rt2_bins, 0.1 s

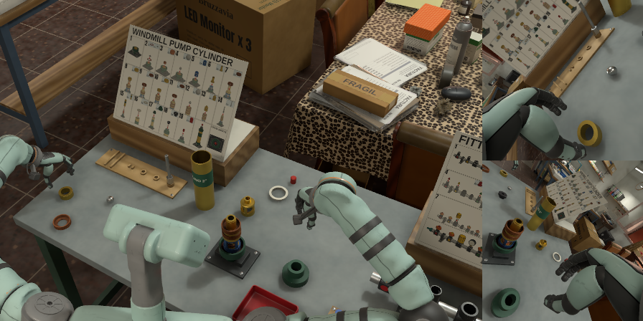R 419 -302 240, 0 0 -100, 94 35 0, 33, tips 13 17 104, 20 62 106, 5 62 105. L 653 407 74, 0 -1 -100, -85 53 0, 58, tips 12 -4 104, 20 -74 105, 5 -75 105. Base. Camera -414 -245 1214, 72 8 -69, 10 -100 -1

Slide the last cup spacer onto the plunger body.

0 128 128 128 128 128 128 150 128 128 128 128 128 128 128 128 128 128 128 128 128 128 128 70 128 128 128 128 128 128 128 128 128 128 128 128
